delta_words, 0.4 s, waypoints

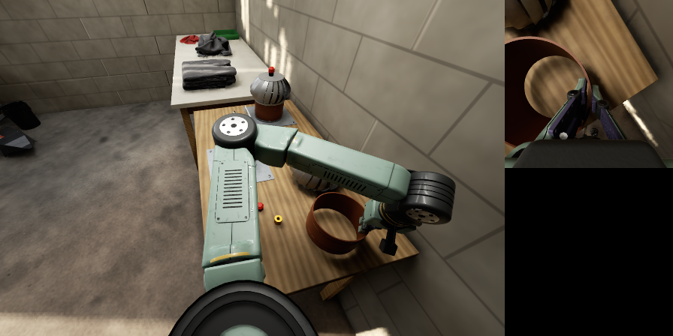R 321 504 269, 11 95 30, 94 0 -35, 6. Base. Head -6 45. Camera 1350, 0 71 70, 100 0 0

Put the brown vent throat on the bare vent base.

R left 67 up 130 away 75 ccw 6 close 6 B500500500
